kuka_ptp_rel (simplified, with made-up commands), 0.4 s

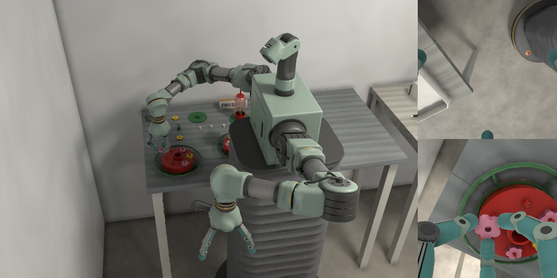R joints 62 57 -74 106 -139 104 11, 444 -324 101, 0 0 -100, -100 -6 0, 27, tips 0 -21 147, 19 11 147, -19 11 147. L joints 6 110 -1 129 -102 98 -84, 293 421 321, 1 0 -100, 0 -100 0, 142, tips 0 82 147, 71 -41 147, -71 -41 147. Torso joints 486. Base. Camera 448 1263 1352, -11 -79 -61, -99 15 -2

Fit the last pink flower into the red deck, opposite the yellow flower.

R: PTP_REL {A1 0.01, A2 0.07, A3 0.03, A4 0.03, A5 0.04, A6 -0.03, A7 -0.02}
R: GRIP(12.2)
L: PTP_REL {A1 0.42, A2 0.01, A3 -0.31, A4 0.16, A5 -0.01, A6 0.04, A7 0.02}
SET_base({forward -26.5, left 0.1, turn_left 0.00})
